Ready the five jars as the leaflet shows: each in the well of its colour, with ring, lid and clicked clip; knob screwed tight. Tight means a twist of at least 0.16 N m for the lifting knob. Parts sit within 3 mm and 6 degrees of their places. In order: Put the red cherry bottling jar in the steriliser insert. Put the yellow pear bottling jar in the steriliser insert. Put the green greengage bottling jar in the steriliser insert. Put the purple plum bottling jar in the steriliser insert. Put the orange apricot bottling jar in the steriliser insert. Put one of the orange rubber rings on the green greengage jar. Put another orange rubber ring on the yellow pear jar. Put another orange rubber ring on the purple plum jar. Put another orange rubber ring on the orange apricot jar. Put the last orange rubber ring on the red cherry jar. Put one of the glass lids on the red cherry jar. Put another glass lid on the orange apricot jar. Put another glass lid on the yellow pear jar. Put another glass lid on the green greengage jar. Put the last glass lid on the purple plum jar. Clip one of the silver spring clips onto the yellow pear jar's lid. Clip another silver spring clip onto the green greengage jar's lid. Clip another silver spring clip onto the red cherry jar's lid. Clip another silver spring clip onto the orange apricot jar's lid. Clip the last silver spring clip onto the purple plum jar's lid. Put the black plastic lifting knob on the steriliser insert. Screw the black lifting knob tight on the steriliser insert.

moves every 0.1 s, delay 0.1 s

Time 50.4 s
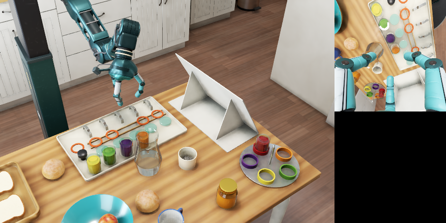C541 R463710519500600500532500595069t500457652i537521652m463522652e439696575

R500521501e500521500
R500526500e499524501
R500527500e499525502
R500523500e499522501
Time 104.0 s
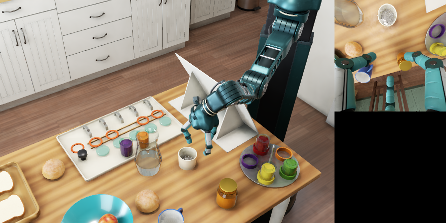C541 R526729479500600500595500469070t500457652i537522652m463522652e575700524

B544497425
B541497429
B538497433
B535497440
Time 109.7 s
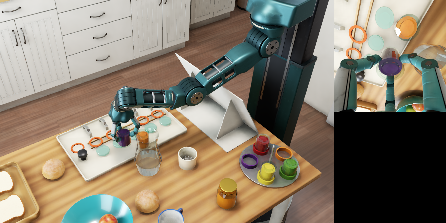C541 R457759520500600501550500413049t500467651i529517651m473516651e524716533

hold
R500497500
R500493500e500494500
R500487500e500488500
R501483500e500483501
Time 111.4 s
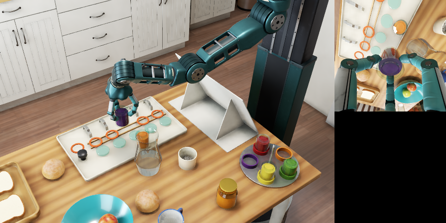C541 R457731520500600500550500413049t500467651i529517651m473516651e523689533

R501480500i467479481m531481482e500480500
R501478500i467479481m531481482e500479500
R501479500i467479481m531481482e500479500
R500478500i467479481e500479500
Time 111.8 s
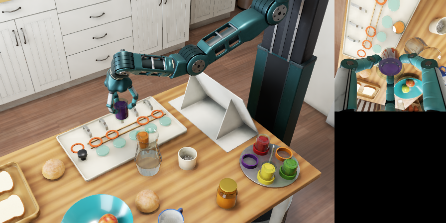C541 R457723520500600501550500413049t500467651i529517651m473516651e523680533

R500479500i467479481e500480500
R500480500i467479481e500480500
R500480500i467479481m531481483e500480500
R500480500i467479481m531481483e500480500
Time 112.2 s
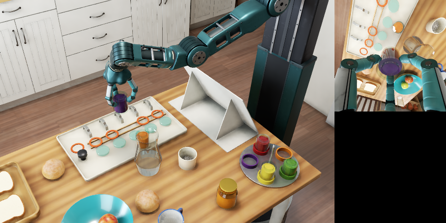C541 R457713520500600501550500413049t500467651i529517651m473516651e523672533

R501480500i467479481m531481483e500481500
R501479500i467479481m531481483e500480500
R501479500i467479481m531481483e500480500
R500479500i467478481m531481483e500480500
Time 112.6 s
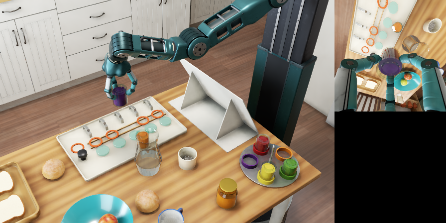C541 R457706520500600501550500413049t500467651i529517651m473516651e523663533

R500480500i467478481m531481483e500481501
R500482500i467478481m531481483e500481501
R500485500i467478481m531481483e501482501
R501490500i468478481m531481483e501487501
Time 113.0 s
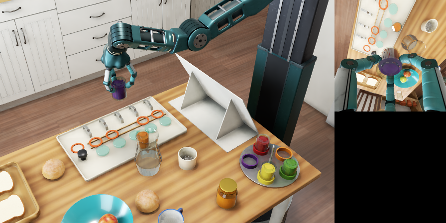C541 R457698520500600500550500413049t500467651i529517651m472516651e523655533

R501495500i468478481m531481483
Ri468478481m531481483
R500498500i468478481m531481483
Ri468478481m531481483
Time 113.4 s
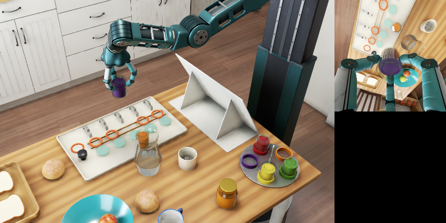C541 R457696520500600501550500413049t500467651i529517651m473516651e524652533

Ri468478481m531481483
Ri468478481m531481483
R509503499499497500500i468478481m531480483
R520508497499492500500i468478481m531480483
R533516494500487500500i468478481m531480483
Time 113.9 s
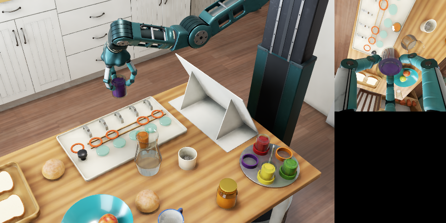C541 R458696520500600500551500414049t500467651i529517651m473516651e525654533

R542519492500484500500i468478481m531480482
R548522492500482500500i468478481m531480482
R549522492500481500500i468478481m531480482
R549523492500481500500i468478481m531480482
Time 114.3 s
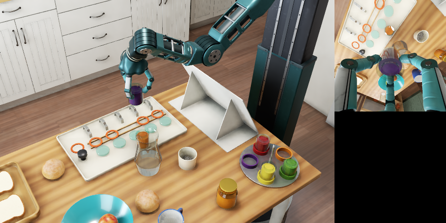C541 R475704517500600500569500428049t500467651i529517651m473516651e539674535

R548523492500481500500i468478481m531480482
R548523492500481499500i468478481m531480482
R548523492500481499500i468478481m531480482
R548523491500481499500i468477481m531480482
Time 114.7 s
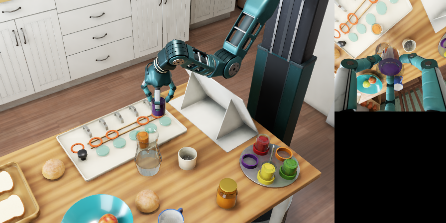C541 R493713514499600500585501447049t500467651i529517651m472516651e557690540

R548523491500481500500i468477481m531480482
R548523491500481500500i468477481m531480482
R549523491500481499500i468477481m531480482
R548523491500481499500i468477481m531480482
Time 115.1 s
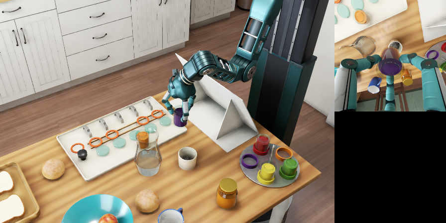C541 R516725510499600500597501476049t500467651i529517651m472516651e574699548

R548523491500481500500i468477481m531480482
R548523491500481500500i468477481m531480482
R549523491500481499500i468477481m531480482
R549523491499481499500i469477481m531480482
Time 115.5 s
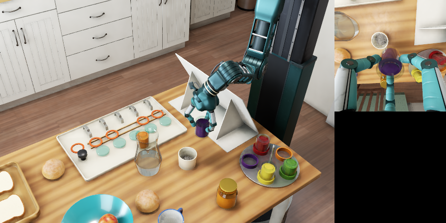C541 R534733507499600501600501501049t500467651i529517651m472516651e588703559

R548523490499481499500i469477481m531480482
R548523491500481499500i469477481m531480482
R548524492500481499500i469477481m531480482
R548524496499481500500i469477481m531480482
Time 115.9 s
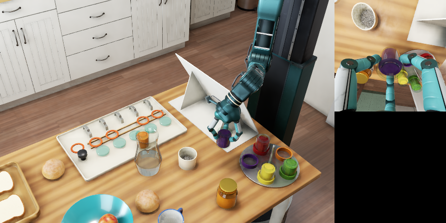C541 R558745503499600501595500533049t500467651i529517651m472516651e594703570

R547524501499481500500i469477481m530480482
R544525506500482499500i469477481m530480482
R540527509500483499500i469477481m530480482
R527527507500488499500i469477481m530479482
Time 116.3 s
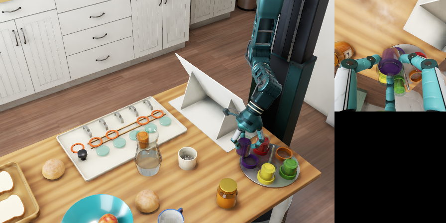C541 R578756504499600500582501557049t500467651i529516651m472516651e594703580

R512525504i469477481m530479482
R503517501i469477481m530479482
Ri469477481m530479482
Ri469477481m530479482
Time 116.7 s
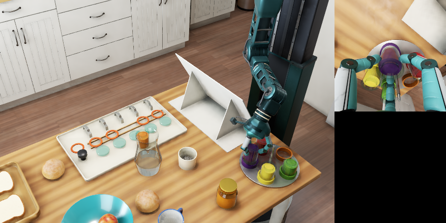C541 R585765506499600500575500566049t500467651i529516651m472516651e592702583

Ri469477481m530479482
Ri469477481m530479482
R500505500i469477481m530479482
R500513500i469477481m530479482
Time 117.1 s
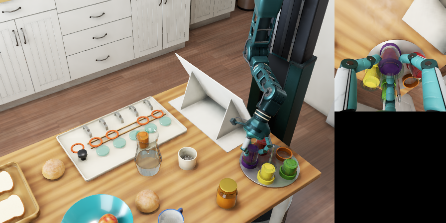C541 R585766506500600500575500566049t500467651i529516651m472516651e592702583

R500516500i469477481m530479482
R500513500i469477481m530479482
R500507500i469477481m530479482
R500502500i469477481m530479482
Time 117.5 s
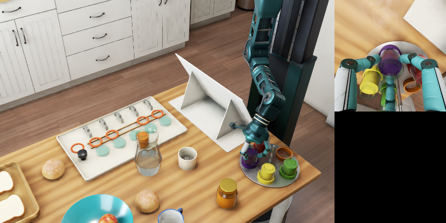C541 R585772506500600500575500566049t500467651i529516651m472516651e592702582

R500501501500499500500t500528487i469477481m530479482
Ri469477481m530479482
Ri469477481m530479482
R500502500t500525490i472481485m526482486
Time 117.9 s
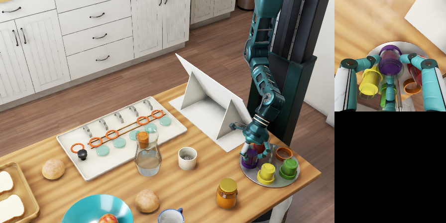C541 R585772506500600500575500566049t500467651i529516651m472516651e592702582

R500501500t500511497i488491496m512492496
R500500500t500499500i500500501m500500501
R500500500t500499500i501500500m499500500
R500499500t500499500i501501500m499501500
R500490500t500499499i501501499m499501499
R499478500t500496500i504502500m496502500
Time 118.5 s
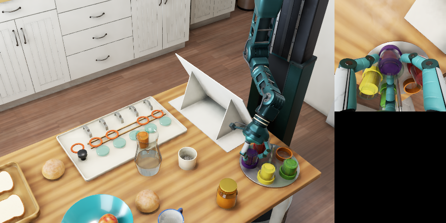C541 R585772506500600500575500566054t500464652i531518652m470517652e592702582

R490469495500502500500t500493500i507504500m493504500
R478468490500504500500t500494501
R464476488500506500500
R453487491500507500500m498501501
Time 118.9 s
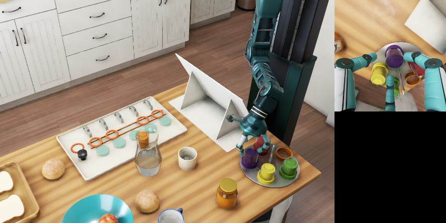C541 R579759503500600500577500563068t500458652i537521652m464521652e594702581

R447493499500508500500
R447495509500509500500
R448495516500508501500
R448495520500508501500
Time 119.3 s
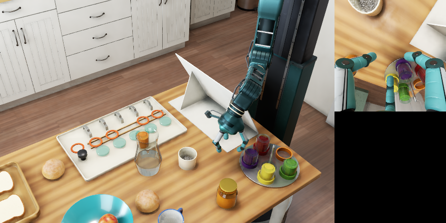C541 R560757503501600500584499555070t500457652i538522652m463522653e596703575

R448495520500508501500
R449496520501508501500
R449497520501508501500
R449497520500508501500
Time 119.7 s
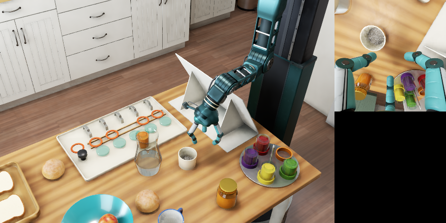C541 R535754512501600500590499543070t500457652i538522652m463522653e594703570

R449496520500508501500
R449496520501508501500
R449498520501508501500
R449501519500508501500
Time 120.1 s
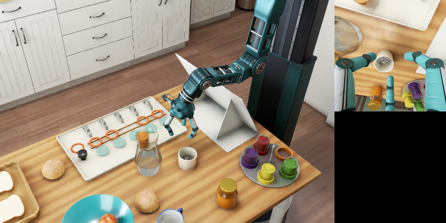C541 R513753520501600500595500532070t500457652i538522652m463522653e585703563

R448505518500508501500
R449510517500508500500
R451514515501508501500
R453517513501507501500
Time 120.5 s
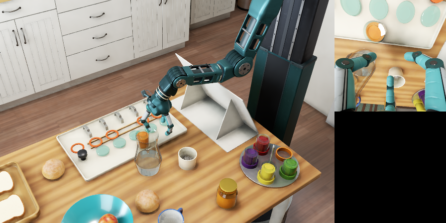C541 R491756527501600499598499521070t500457652i538522652m463522653e570699558

R461515510500506501500
R472511506500504501500
R485507502500502501500
hold
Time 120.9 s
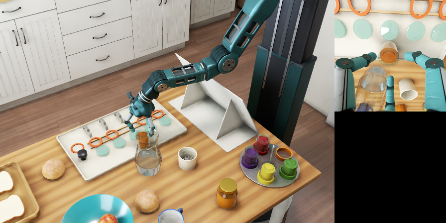C541 R476761531501600500599499514070t500457652i538522652m463522653e555693555

hold
hold
R500511499
R500523500
